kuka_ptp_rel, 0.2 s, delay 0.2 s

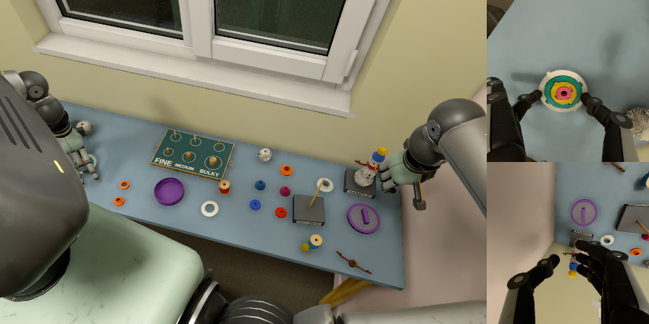R joints 124 64 -122 104 -75 -6 13, 578 -438 256, 35 -15 -93, -35 89 -28, 25, tips 0 -22 145, 23 20 147, 0 20 147, -23 20 147. L joints 95 82 -122 106 -63 -7 -13, 386 485 25, 1 0 -100, 58 82 1, 61, tips 0 30 145, 23 -99 132, 0 -49 147, -23 -102 129. Torso joints 698. Camera 50 -213 874, 54 20 -82, 40 -91 5

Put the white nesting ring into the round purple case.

R: GRIP(25.6)
L: GRIP(44.1)
L: SET_thumb({thumb_x 0.0, thumb_y -6.6, thumb_z -1.3})
L: SET_index({index_x 0.0, index_y 6.0, index_z 4.9})
L: SET_middle({middle_x 0.0, middle_y 10.2, middle_z -0.5})
L: SET_ring({ring_x 0.0, ring_y 4.6, ring_z 3.7})
